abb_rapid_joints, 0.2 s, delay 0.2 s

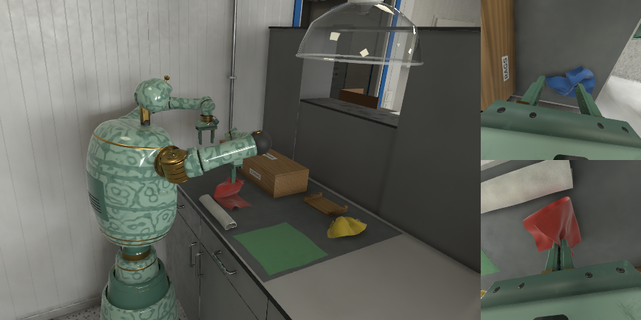R joints 116 32 -109 110 -106 94 -120, 439 -125 1006, -1 -3 -100, 23 97 -3, 2. L joints 119 37 -105 82 -109 109 -95, 553 236 1082, 1 0 -100, -98 22 -1, 60. Torso joints 317. Base. Camera -532 -1219 1644, 64 69 -34, 74 -67 5
T_ROB_R: MoveAbsJ [116.0,31.8,-108.6,110.1,-106.4,94.0,-120.5], vmax, fine, tool0;
T_ROB_R: g_MoveTo 2.4;
T_ROB_L: MoveAbsJ [118.7,37.4,-105.4,82.2,-109.0,109.1,-95.4], vmax, fine, tool0;
T_ROB_L: g_MoveTo 59.9;
Set_torso [316.9];
Set_base [0.0,0.0,0.0];

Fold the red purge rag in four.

T_ROB_R: MoveAbsJ [115.1,37.4,-110.1,113.9,-107.9,92.0,-121.1], vmax, fine, tool0;
T_ROB_R: g_MoveTo 0.0;
Set_base [0.0,0.2,0.0];
